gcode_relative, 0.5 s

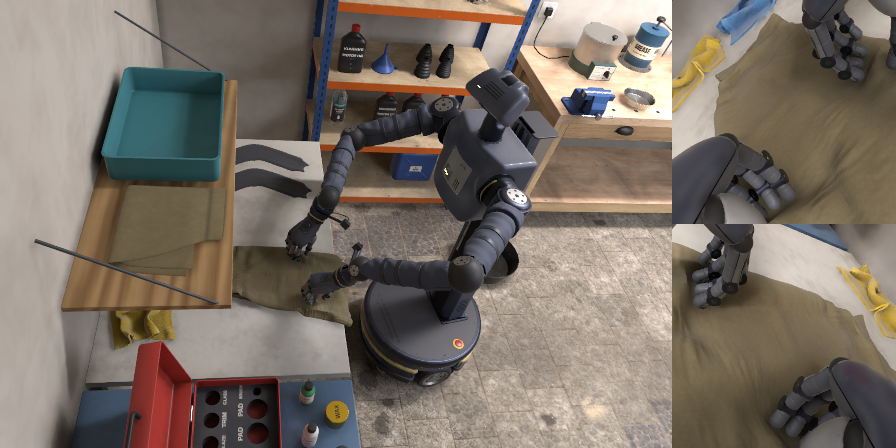R 614 26 818, 1 0 -100, 88 48 1, 22, tips 15 29 124, 21 65 125, 4 66 125, -12 59 121, -28 61 109. L 603 194 817, 0 0 -100, -90 44 0, 24, tips 15 -29 123, 20 -68 125, 4 -69 124, -12 -65 122, -28 -66 109. Base. Camera 1001 1087 2204, -28 -62 -73, -95 28 13

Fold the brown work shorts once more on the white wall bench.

T1 G91 G1 X-3.4 Y-1.1 Z0.1 A0.1 B-0.2 C0.3 S22.3
T2 G91 G1 X-4.2 Y-1.7 Z-0.9 A0.0 B-0.2 C0.2 S26.8
T2 M100 (thumb) -0.6 1.2 1.0
T2 M100 (index) 0.9 -1.1 0.0
T2 M100 (middle) 0.0 -0.5 0.9
